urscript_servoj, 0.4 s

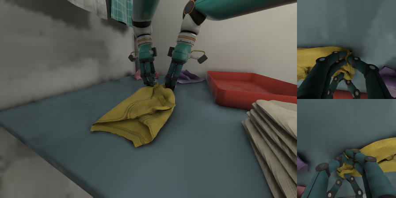R joints 106 24 -72 54 98 -82 -122, 581 55 20, -6 22 -97, -99 11 9, 0, tips 0 -6 146, 12 6 147, -12 4 146. L joints 126 -8 126 65 -94 -90 144, 598 141 21, -9 -20 -98, 99 -12 -6, 0, tips 0 10 146, 12 -6 146, -12 -4 147. Torso joints 433. Base. Head 17 23. Camera 191 27 124, 88 27 -39, 29 -96 0
servoj([1.8514, 0.4122, -1.2516, 0.9385, 1.7069, -1.4342, -2.1270]) # right
rq_move(255) # right
set_thumb([0.000, -0.006, 0.146]) # right
set_index([0.012, 0.006, 0.147]) # right
set_middle([-0.012, 0.004, 0.146]) # right
servoj([2.1944, -0.1428, 2.1938, 1.1299, -1.6482, -1.5669, 2.5191]) # left
rq_move(255) # left
set_thumb([0.000, 0.010, 0.146]) # left
set_index([0.012, -0.006, 0.146]) # left
set_middle([-0.012, -0.004, 0.147]) # left
set_torso([0.433])
set_base([0.000, 0.000, 0.0000])
set_head([0.2991, 0.4007])

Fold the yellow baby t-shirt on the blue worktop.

servoj([1.8717, 0.4571, -1.2441, 1.0350, 1.6920, -1.4458, -2.0661]) # right
set_thumb([0.000, 0.024, 0.126]) # right
set_index([0.012, -0.018, 0.134]) # right
set_middle([-0.012, -0.019, 0.133]) # right
servoj([2.2427, -0.1747, 2.1799, 1.2110, -1.6446, -1.5812, 2.4823]) # left
set_thumb([0.000, -0.023, 0.125]) # left
set_index([0.012, 0.018, 0.133]) # left
set_middle([-0.012, 0.020, 0.133]) # left
